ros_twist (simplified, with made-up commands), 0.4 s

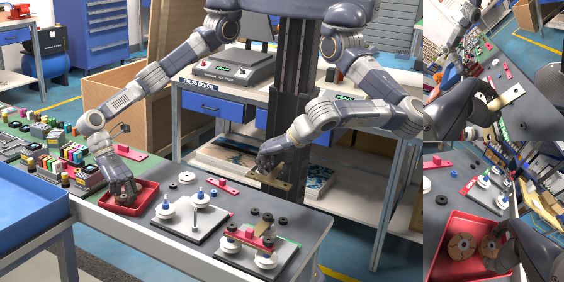R 607 -213 26, 0 0 -100, 18 98 0, 46, tips 14 15 124, 24 77 125, 6 75 125, -11 43 56, -22 42 51. L 423 179 151, 0 0 -100, 0 100 0, 22, tips 15 -28 124, 24 -65 125, 6 -66 125, -10 -43 56, -22 -42 51. Base. Camera 1419 593 746, -77 -48 -43, -54 84 3

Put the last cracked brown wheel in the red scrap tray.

right_twist: {linear: {x: 0.001, y: -0.001, z: -0.010}, angular: {x: 0.00, y: 0.00, z: 0.00}}
right_gripper: {position: 0.031}
right_thumb: {thumb_x: 0.004, thumb_y: 0.000, thumb_z: -0.001}
right_index: {index_x: 0.000, index_y: 0.000, index_z: 0.000}
right_middle: {middle_x: 0.000, middle_y: 0.000, middle_z: 0.000}
right_ring: {ring_x: 0.000, ring_y: 0.000, ring_z: 0.000}
right_little: {little_x: 0.000, little_y: 0.000, little_z: 0.000}
left_twist: {linear: {x: 0.000, y: 0.000, z: 0.000}, angular: {x: 0.00, y: 0.00, z: 0.00}}
left_gripper: {position: 0.007}
left_thumb: {thumb_x: 0.000, thumb_y: 0.000, thumb_z: 0.000}
left_index: {index_x: 0.000, index_y: 0.000, index_z: 0.000}
left_middle: {middle_x: 0.000, middle_y: 0.000, middle_z: 0.000}
left_ring: {ring_x: 0.000, ring_y: 0.000, ring_z: 0.000}
left_little: {little_x: 0.000, little_y: 0.000, little_z: 0.000}
cmd_vel: {linear: {x: 0.000, y: 0.000}, angular: {z: 0.000}}
